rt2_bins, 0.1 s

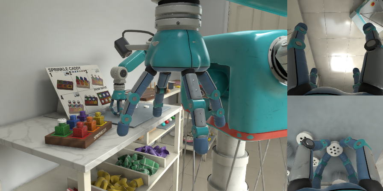R 331 -483 27, 0 1 -100, 100 1 0, 29, tips 0 -21 122, 20 0 122, 0 21 122, -22 0 122. L 393 372 240, 0 0 -100, 0 -100 0, 126, tips 0 73 123, 73 0 123, 0 -73 123, -73 0 123. Base. Camera 515 646 335, -27 -95 -18, -96 27 1

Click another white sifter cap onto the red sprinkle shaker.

0 130 131 140 128 128 128 226 128 128 128 128 128 128 128 128 128 128 128 128 128 128 128 128 128 128 0 128 128 128 128 128 128 128 128 128 128 128 128 128 128 128
